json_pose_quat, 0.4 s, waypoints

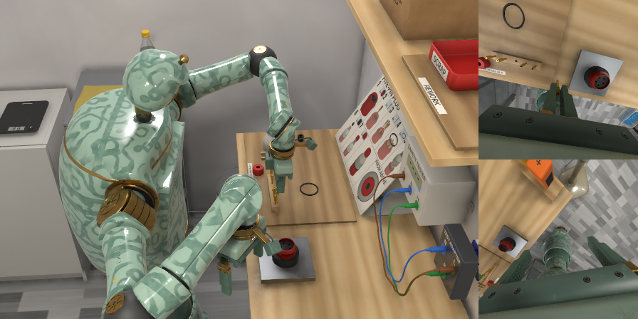R 334 -334 312, 0 0 -100, -50 -87 0, 110. L 417 89 170, -1 0 -100, 12 -99 -1, 9. Base. Camera 386 -1090 1216, -6 78 -63, 100 6 -2
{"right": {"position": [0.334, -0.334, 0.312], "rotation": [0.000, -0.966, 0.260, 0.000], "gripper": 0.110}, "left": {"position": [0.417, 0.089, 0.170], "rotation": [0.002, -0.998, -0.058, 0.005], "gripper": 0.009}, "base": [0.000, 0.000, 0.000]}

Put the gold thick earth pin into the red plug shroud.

{"right": {"rotation": [0.001, -0.966, 0.260, 0.000]}, "left": {"position": [0.428, -0.043, 0.159], "rotation": [-0.001, -0.999, -0.053, 0.003], "gripper": 0.000}}
